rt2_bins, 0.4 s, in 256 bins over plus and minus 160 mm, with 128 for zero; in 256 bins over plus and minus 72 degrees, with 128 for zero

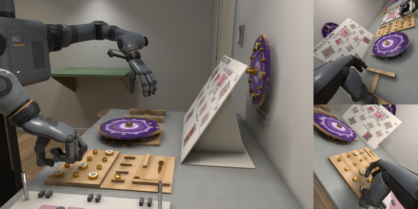R 447 -368 22, 0 0 -100, 94 33 0, 18, tips 17 22 108, 26 71 109, 6 44 74, -13 40 67. L 507 156 101, 0 0 -100, -80 60 0, 82, tips 17 3 124, 28 -96 124, 6 -96 125, -17 -96 121. Base. Camera 765 -876 313, -17 95 -25, 98 18 0

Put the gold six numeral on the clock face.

0 126 121 121 128 128 131 206 128 128 128 128 128 128 128 128 128 128 128 128 128 128 128 128 128 128 37 128 128 128 128 128 128 128 128 128 128 128 128 128 128 128
